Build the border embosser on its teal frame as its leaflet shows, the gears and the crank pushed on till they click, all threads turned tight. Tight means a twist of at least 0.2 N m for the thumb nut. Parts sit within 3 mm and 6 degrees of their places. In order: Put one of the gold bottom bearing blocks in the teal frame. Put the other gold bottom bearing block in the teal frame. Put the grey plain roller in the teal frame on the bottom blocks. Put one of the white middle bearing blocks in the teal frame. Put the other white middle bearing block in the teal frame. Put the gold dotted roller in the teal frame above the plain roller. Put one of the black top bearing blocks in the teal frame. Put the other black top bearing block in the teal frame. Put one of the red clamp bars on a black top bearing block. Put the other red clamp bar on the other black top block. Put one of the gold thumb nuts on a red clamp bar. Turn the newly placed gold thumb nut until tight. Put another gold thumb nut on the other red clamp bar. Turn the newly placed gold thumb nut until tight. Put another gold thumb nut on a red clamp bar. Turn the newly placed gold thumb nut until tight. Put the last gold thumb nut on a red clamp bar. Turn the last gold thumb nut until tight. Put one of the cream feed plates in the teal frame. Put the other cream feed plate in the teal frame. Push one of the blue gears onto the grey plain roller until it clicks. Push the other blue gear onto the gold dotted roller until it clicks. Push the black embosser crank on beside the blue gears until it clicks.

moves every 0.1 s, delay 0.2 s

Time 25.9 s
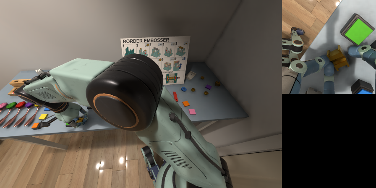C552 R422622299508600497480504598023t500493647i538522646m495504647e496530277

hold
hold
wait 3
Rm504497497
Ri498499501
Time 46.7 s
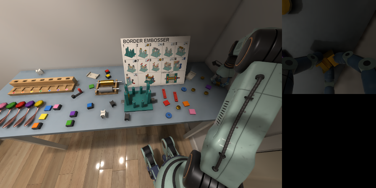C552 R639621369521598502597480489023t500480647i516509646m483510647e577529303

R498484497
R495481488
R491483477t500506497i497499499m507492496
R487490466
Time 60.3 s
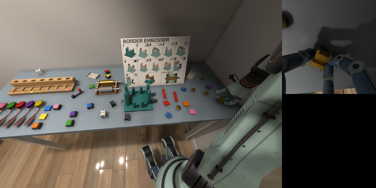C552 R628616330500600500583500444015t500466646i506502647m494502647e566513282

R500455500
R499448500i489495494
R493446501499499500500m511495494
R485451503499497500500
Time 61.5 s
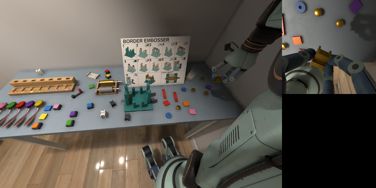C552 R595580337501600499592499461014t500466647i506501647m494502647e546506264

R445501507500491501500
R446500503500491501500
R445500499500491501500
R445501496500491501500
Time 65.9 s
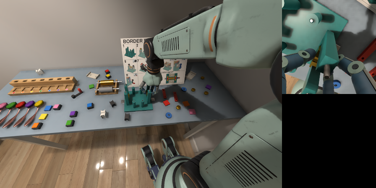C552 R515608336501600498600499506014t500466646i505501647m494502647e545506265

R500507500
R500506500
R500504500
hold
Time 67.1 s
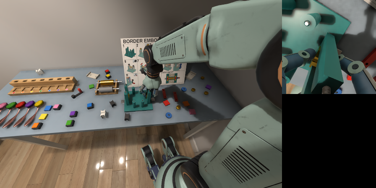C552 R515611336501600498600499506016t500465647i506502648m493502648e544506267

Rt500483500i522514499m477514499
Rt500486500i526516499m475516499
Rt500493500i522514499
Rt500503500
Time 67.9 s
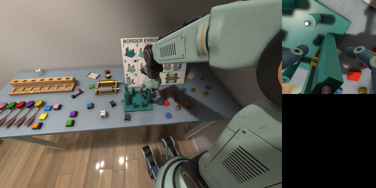C552 R515612336501600498600499506064t500456647i533519647m467519646e544506267

hold
R500499500t500494500i506504500m495503500
R500490500t500488500i511507500m489506500
R500479500m490506500
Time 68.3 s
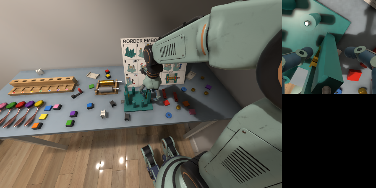C552 R515611336501600498600499506066t500458647i535520647m465520646e544506267

R500469500
R500462500
R499454500
R496448500500499500500
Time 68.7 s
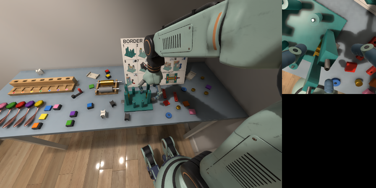C552 R515599336501600498600499506085t500450647i544525647m456525646e546505262

R483453502500496500500
R468461505500493500500
R455478508500490500500
R448493509500489500500
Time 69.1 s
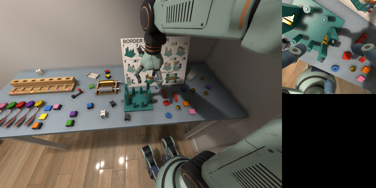C552 R505577338501600499599499514085t500449647i544526647m456525646e547505261

R443499510500488501500
R442501510500487501500
R443501509500487501500
R443501509500488501500
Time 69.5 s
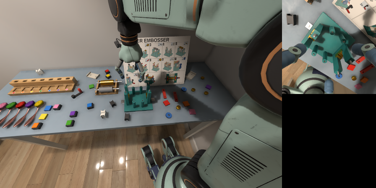C552 R481576342501600499595499532085t500449647i544526647m456525646e538509273

R442501509500488501500
R444503509500488501500
R446510509500488501500
R451520508500489501500
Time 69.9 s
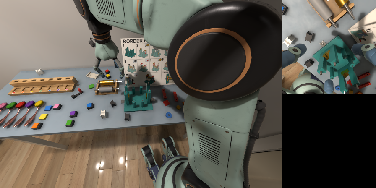C552 R460576345501600499589499546085t500449647i544526647m456525646e522518285

R467534506500492501500
R484543503501496501500
R495539501
R498531500
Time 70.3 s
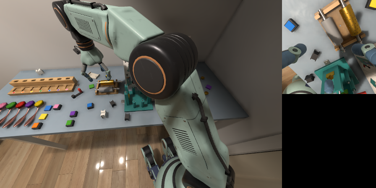C552 R445592347501600500583500556085t500449647i544526647m456525646e511527291

R499523501
R500517500
R501508500
R501502500
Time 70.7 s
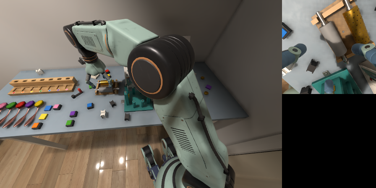C552 R444601348500600500583500556085t500449647i544526647m456525646e510528291

hold
hold
R498508500
R496517500
R495523499
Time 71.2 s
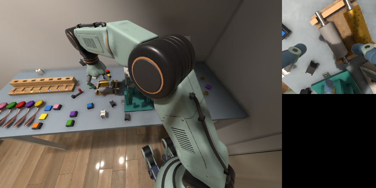C552 R444602348500600500583500556085t500449647i544526647m456525646e510528291

R496524499
R497522500
R498519500
R499514500500500501500
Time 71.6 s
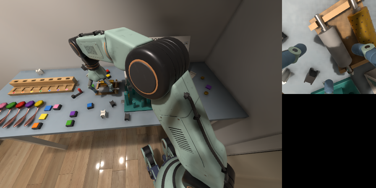C552 R443611347500600500583500556085t500449647i544526647m456525646e508530293

R500511500
R500508500
R500506500
hold
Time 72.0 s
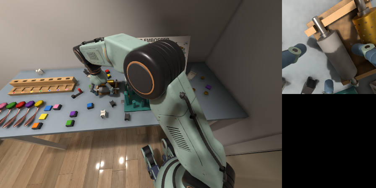C552 R442617347500600500583500556085t500449647i544526647m456525646e508531294

hold
Rt500505500i496497500m504498500
hold
Rt500505500i496497500m504498500
Rt500505500i496498500m504497500
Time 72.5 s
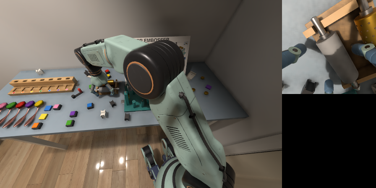C552 R442618347500600500583500556080t500453647i542524647m458524646e508531294

Rt500505500i496498500m504497500
Rt500505500i496498500m504497500
Rt500505500i496498500m504498500
Rt500505500i496498500m504498500
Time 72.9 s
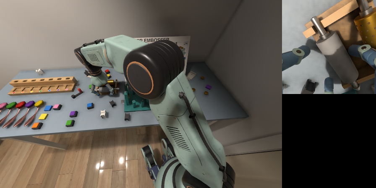C552 R442618347500600500583500556069t500458647i538522647m463521647e508531294

Rt500505500i499500500m504498500
Rt500505500i501500500m504498500
Rt500505500m504498500
Rt500505500m504498500
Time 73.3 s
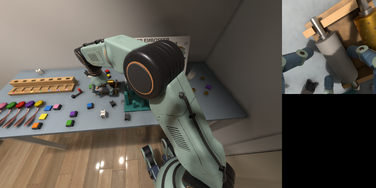C552 R442618347500600500583500556062t500464647i536521647m466519647e508531294

Rt500505500m504498500
Rt500505500m504498500
Rt500505500m504498500
Rt500505500m504498500
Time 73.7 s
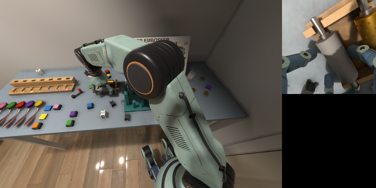C552 R442618347500600500583500556055t500470647i537521647m471517647e508531294

Rt500505500m504498500
Rt500505500m504498500
Rt500505500m504497500
Rt500505500m504497500
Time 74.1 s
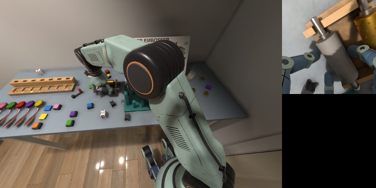C552 R442618347500600500583500556047t500477647i537521647m476514647e508531294

Rt500505500m504497500
Rt500505500m504498500
Rt500505500m504498500
Rt500505500m504498500
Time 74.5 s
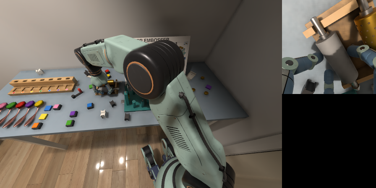C552 R442618347500600500583500556040t500482647i537521647m480511647e508531294

Rt500505500m504498500
Rt500505500m504498500
Rt500506500m504498500
Rt500506499m504497500
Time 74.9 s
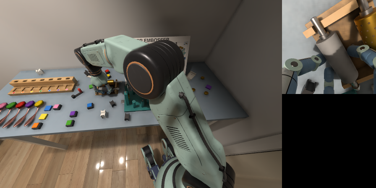C552 R442618347500600500583500556033t500488647i538521647m485509647e508531294

Rt500507499m505497500
Rm505497500
Rm505497500
Ri499500500m505497500
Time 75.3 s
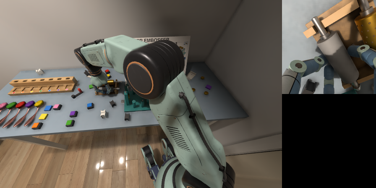C552 R442618347500600500583501556027t500492648i538522647m489506647e508531294

Rm505497500
Rt500505497i496498499m504498497
Rt500510495i490494498m509495494
Rt500515492i483490496m515492489
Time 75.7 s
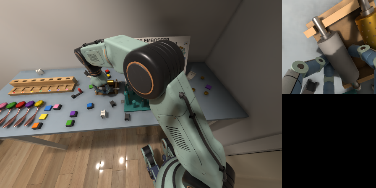C552 R442618347500600500583501556024t500493648i538522647m493504647e508531294

Rt500516491i482489495m516491489
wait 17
R500497501
R500495501
R500492501
R501489501t500513493i486491496m513493491
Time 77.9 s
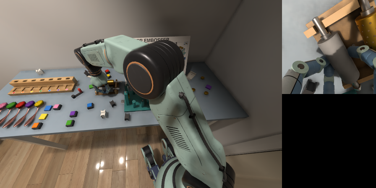C552 R442617347500600500583501556021t500494647i536522646m494503646e508531293

R500487500t500511494i487492497m511494493
R500487499t500513493i485491496m512493491
R500491500t500511494i487491497m511493493
Rt500512493i485490496m512492491
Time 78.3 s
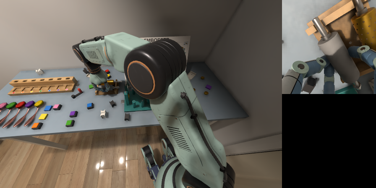C552 R442613347499600500583501556021t500494647i537522646m494504646e508530293

R500499500t500514493i483489496m514491491
Rt500514492m515491490
hold
hold
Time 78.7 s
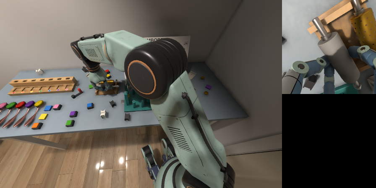C552 R442612347500600500583501556021t500495647i537522646m494504646e508530293

R500489500i482489495
R500478500
R500469500
R501463500
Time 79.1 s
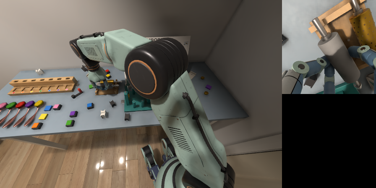C552 R442607347499600500583501556021t500495647i537522647m494504646e509529292

R501454499
R504449498
R516454494499500499500
R530461490498500499500
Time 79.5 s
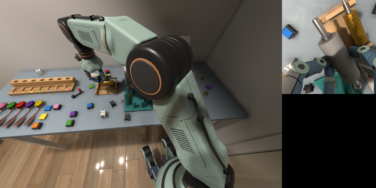C552 R443589347499600500583501556021t500495647i537523647m494504646e510528290

R542477487497500499500
R548491484497500498500
R552498483497500498500
R553500482497500498500
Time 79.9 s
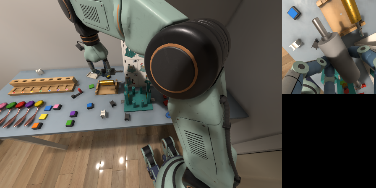C552 R462578340501600496583502556021t500495647i537522647m494504646e523518284

R552500483497500498500
R550501483497501498500
R547507485497501498500
R541514487497500498500
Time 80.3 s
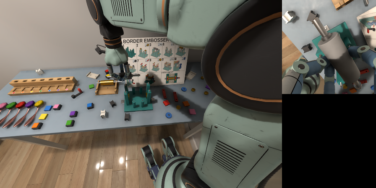C552 R485578333503600492583503556021t500495647i537522647m494504646e538509273

R527520491
R512522496
R504520499
R501516500500500499500
